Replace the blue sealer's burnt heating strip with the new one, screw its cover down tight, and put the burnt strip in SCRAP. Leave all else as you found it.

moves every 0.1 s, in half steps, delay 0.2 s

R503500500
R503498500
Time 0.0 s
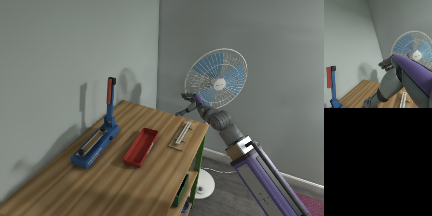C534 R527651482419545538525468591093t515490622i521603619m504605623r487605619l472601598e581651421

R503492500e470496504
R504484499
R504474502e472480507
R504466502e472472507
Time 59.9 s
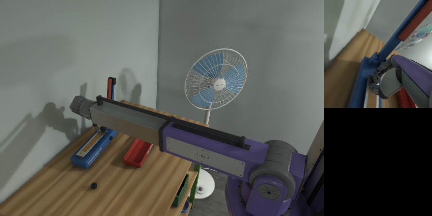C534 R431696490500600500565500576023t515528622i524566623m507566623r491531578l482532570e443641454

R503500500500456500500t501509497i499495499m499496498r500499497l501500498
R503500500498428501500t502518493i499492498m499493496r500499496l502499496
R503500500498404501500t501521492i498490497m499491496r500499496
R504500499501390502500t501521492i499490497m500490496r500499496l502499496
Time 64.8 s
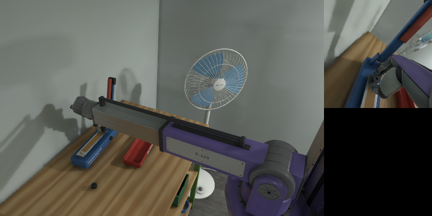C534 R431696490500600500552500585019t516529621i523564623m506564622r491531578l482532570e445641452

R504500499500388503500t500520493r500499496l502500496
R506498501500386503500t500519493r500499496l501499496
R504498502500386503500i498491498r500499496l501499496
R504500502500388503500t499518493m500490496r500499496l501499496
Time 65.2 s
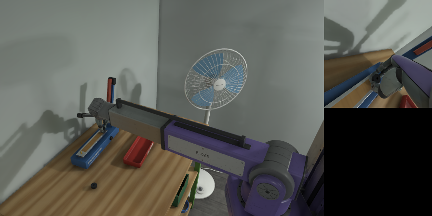C534 R431696490501600499482501598017t517531621i524563622m506563622r492530573l484531564e463641449

R504500502500390503500
R504500502500388503500r500499496
R504500502500386503500
R504498502500388503500t499518493r500499496l500501499
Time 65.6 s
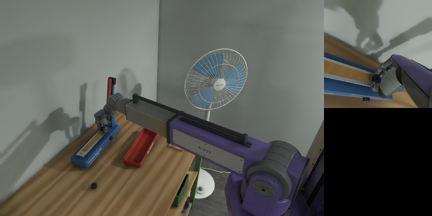C534 R431696490502600500418501558017t516532621i523563623m506564622r492529570l484529560e478641459

R504498502498394501500
R503498503497418503500
R503498503497456503500r500500497l500501499
hold
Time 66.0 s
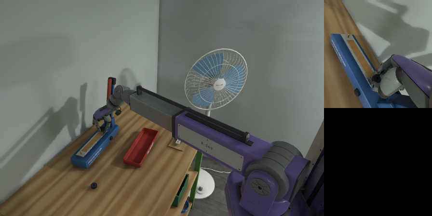C534 R432696490501600501401501486017t516532621i523563623m506564622r492528567l484530558e481641477

hold
hold
R503500500500502500500t499509497i499495499m500495498
R503500500500504500500t499500500i500499500m500499500r500500501
R501500502500508500500t500499500i500501500m500501500
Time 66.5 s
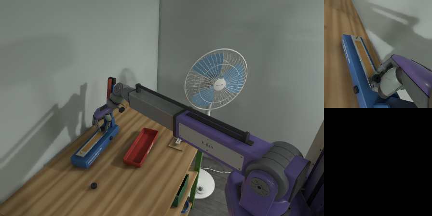C534 R432696490500600500403500475017t516532621i523563623m506564622r492528565l483531556e480642482

R501500502500514500500
R503500500500528500500t500499500i500501500m500501500
R503500500500546500500i500501500m500501500r500500499
R503500500500572500500t500497500i500503500m500503500
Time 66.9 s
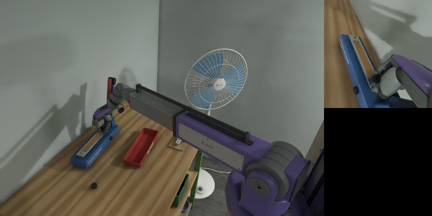C534 R432696490500600500402500481021t516530621i524565623m506566623r492528566l483531557e480642481

R502500499500596500500t500498500
R503500497502608499500
R500500497502610499500t500499500r500500503l499500504
R500498497503610500500i500501500r500501506l499500508
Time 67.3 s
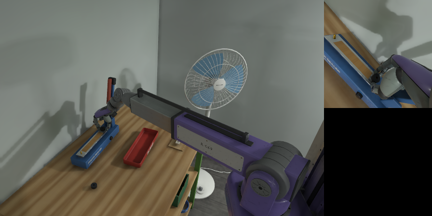C534 R432696491500600499404501527025t516527621i524568623m506568623r492528566l483531557e482642470

R499498498503612500500t499499500l500499508
R500498500503612500500m500501500l500501508
R501500502503610497500t499499501r499501503
R503500500502612496500r499501503l500502504
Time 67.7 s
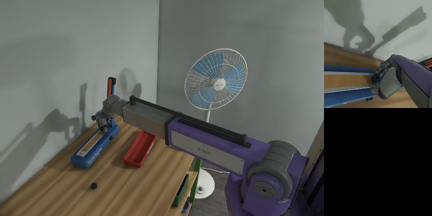C534 R432696490500600498450501587027t516527621i524569623m506569623r492529571l482531563e474641454

R502498499500612497500r499501503
R502498499500608497500r500501503l500501502
R500500500500594497500r500501502l500501502
R500500500500560497500
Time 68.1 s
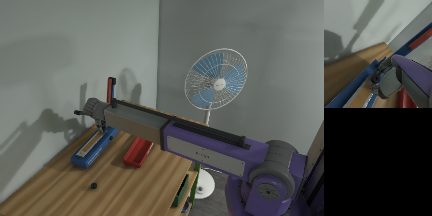C534 R432696490499600499525501597029t515526622i524569623m506570623r491530576l482532568e455641450

R502500499500526497500
hold
hold
hold
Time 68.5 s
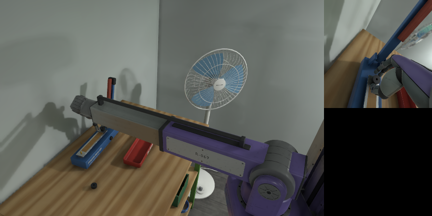C534 R432696491499600501565500576029t515526622i524569623m506570623r491531578l482533569e443641454

R502502499t500504500i500497500m500497500l500500501
R502502499499498498500t500506500i500495500m500495500
R502500499500496500500t500506500i500495500
R503500500500492500500t500501500i500495500m500495500l501500501
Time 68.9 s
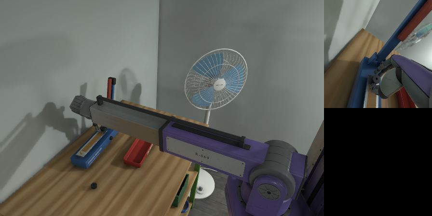C534 R432696490500600500565500576026t515527622i524568623m506568623r491531578l481533570e443641454

R503500500500476500500t501505498i500498499m500499499
R503500500500456500500t501513496i499495499m500496498r500499497l501499498
R503500500498428501500t502520492i498492498m500493497r500499496l501499496
R504500502498404501500t501523491i498490497m500490496r500499496l502499496
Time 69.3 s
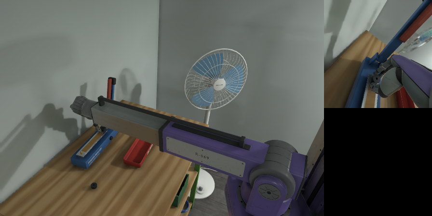C534 R431696490500600500556500583020t516529622i524564623m506564623r491531578l482532570e444641453

R504500502501390502500r500499496l502500496
R503500500501386502500i499489497r500499496l502500496
R503498500501386502500t500522491r500499496l501499496
R504498502500386503500r500499496l501499496
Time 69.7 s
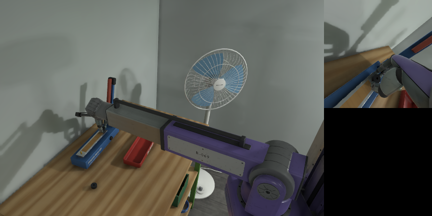C534 R431696490501600499492501600017t516531622i523563623m507563622r492530574l483531565e460641449

R504500502500388503500r500499496l500499496
R504500502500388503500
R504498502500388503500m499489496r500499496l500500498
R504498502500386503500t501521492r500500496l500501498
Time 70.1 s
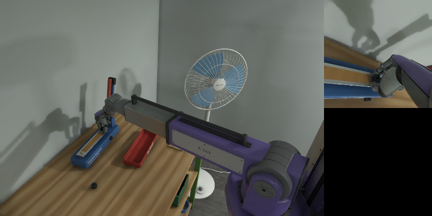C534 R432696490502600500424501565017t516532622i524563623m507564622r492529569l484530560e477641457

R501498502497392503500
R501498502497402503500
R501498502497438503500r500500497
R503498500498474501500
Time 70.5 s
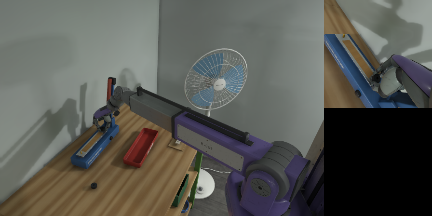C534 R432696490501600501400501494017t516532622i524563623m506564622r492528566l483531557e482641475

hold
hold
Rt500516494i498492498m500492497
R503500500500502500500t500506498i499497499m500497499r500500499
R503500500500508500500t500499500i500501500m500501500r500500501
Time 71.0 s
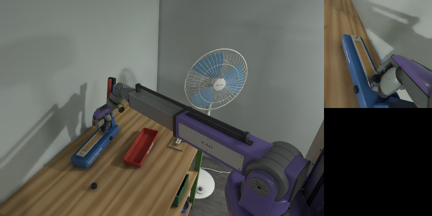C534 R432696490500600500403500475017t516532622i524563623m506564622r492528565l483531557e480642482

R503500500500514500500r500500501
R503500500500528500500t500499500m500501500r500500499
R503500500500546500500t500499500i500501500r500500499
R502500499500574500500t500497500i500503500m500503500
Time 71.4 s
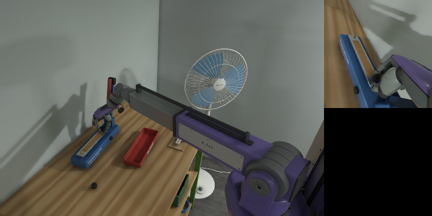C534 R432696490500600500402500482021t515530622i524565623m506566623r492528566l483531557e480642481

R502500499500596500500t500496500i500504500m500504500
R502500499501606502500t500497500m500502500
R500498497503610500500t500498500i500501500r500500503l500500502
R500498497503612500500l500500509
